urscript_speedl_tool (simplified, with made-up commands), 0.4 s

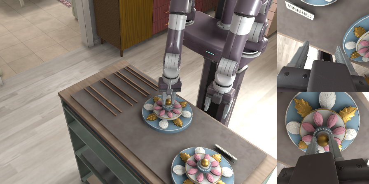R 137 862 925, 0 100 2, 100 -1 5, 28. L 316 800 797, 0 100 0, -83 0 55, 67. Base. Camera 1834, 0 66 75, 100 0 0

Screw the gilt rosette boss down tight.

right: speedl(in_tool([0.000, -0.002, 0.000, 0.00, -0.02, 0.01]), a=5)
right: rq_move(137)
left: speedl(in_tool([0.000, 0.000, 0.000, 0.00, 0.00, 0.00]), a=5)
left: rq_move(74)
set_base([0.000, 0.000, 0.000])
